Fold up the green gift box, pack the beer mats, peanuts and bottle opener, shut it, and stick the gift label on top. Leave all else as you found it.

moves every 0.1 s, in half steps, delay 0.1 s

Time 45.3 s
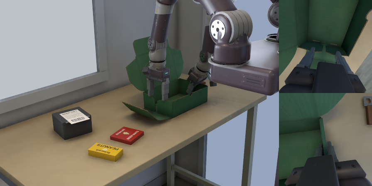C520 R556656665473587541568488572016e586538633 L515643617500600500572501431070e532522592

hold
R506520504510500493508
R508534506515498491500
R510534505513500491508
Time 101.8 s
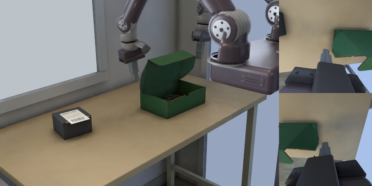C520 R567618678488599491564515575000e598503651 L492618608510599511578485560000e521507573

R500498494 L506498500500488496500
hold
hold
hold
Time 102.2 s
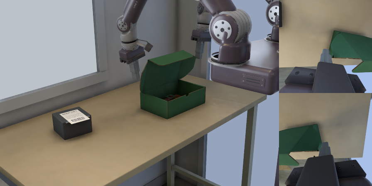C520 R566618677487599489572517568000e598503652 L493618608512598512571483568000e521507573

hold
hold
L500498496
hold
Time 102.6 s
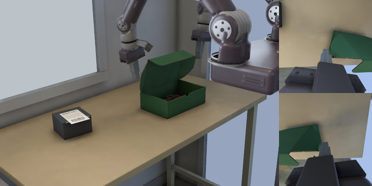C520 R566618677487599489571517568000e598503652 L493618608512598513571483568000e521507573

hold
hold
R482496493 L507496516
R467496486498498500500 L512496529500498500500
R475500476496498496500 L521500521498500498500
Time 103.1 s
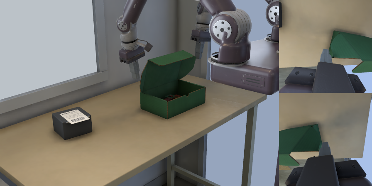C520 R565618677487599489571517568000e597503651 L493618609512598513571483568000e521507574

R492504469496498494500 L528502506494500498500
R500504462494498492500 L538504496490502495500
R500504460493498490500 L542506497488502493500
R497506458491498487500 L544506501489502491500
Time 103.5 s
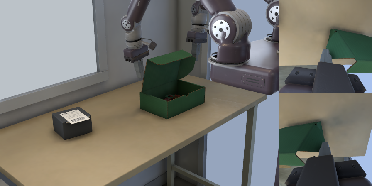C520 R561619671492599486571516569000e593504649 L498618612514599508571484568000e524507577

R492506459491498487500 L542506505489502489500
R488506463493498490500 L537504510489502491500
R486504465492498492500 L535504514490502491500
R486504469490498493500 L531504514490502491500
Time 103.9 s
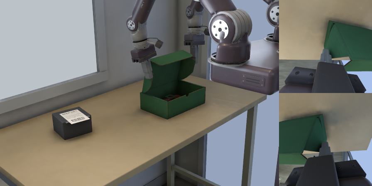C520 R559620663501598480571513569000e589506647 L507620613520598499571486569000e526509581

R487502475492500494500 L527504514492502492500
R491500485 L517500509
hold
hold
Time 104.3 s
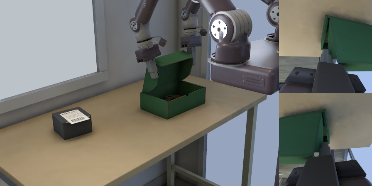C520 R557621658506597475572513569000e585508645 L512621616525597493572486569000e527512585

hold
R487508513494500496500 L483508515496502496500
R474518527492500494500 L470518528492504494500
R477522523494500496500 L476522525494502494500
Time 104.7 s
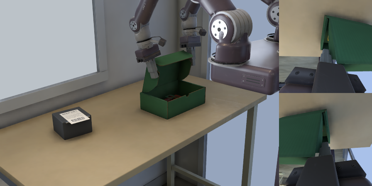C520 R556621658507596473572514568000e584510646 L511621617526596492572486568000e526514586

R492520506 L494520508
R515518483 L515520485
R530520468 L530520468
R532520466 L534522466500500502500
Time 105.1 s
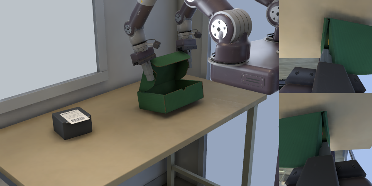C520 R554626660509595471572514568000e582515649 L509625619529595490572486568000e524519588

R530524468502500500500 L532524470
R528528472506500502500 L528528472502500504500
R526530475510502505500 L524530473506500508500
R527532482514502507500 L518532471507498514500
